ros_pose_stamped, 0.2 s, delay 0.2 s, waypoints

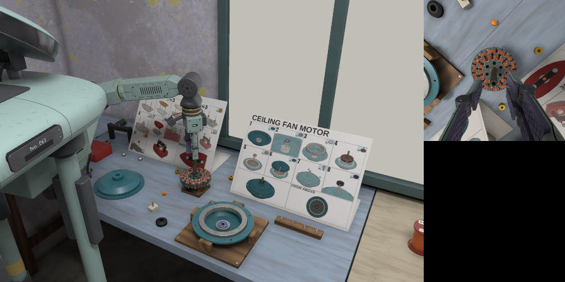R 609 -214 943, 0 0 -100, 84 55 0, 38. Base. Camera -411 -629 1569, 84 28 -47, 31 -95 -2
pose: {position: {x: 0.6093, y: -0.2136, z: 0.9434}, orientation: {x: 0.476, y: 0.880, z: -0.001, w: 0.001}}
gripper: {position: 0.0378}
base: {forward: 0.0000, left: 0.0000, turn_left: 0.000}

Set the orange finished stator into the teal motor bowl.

pose: {position: {x: 0.6093, y: -0.2136, z: 0.9234}, orientation: {x: 0.474, y: 0.881, z: -0.002, w: 0.001}}
gripper: {position: 0.0372}
base: {forward: -0.0003, left: -0.0002, turn_left: 0.000}
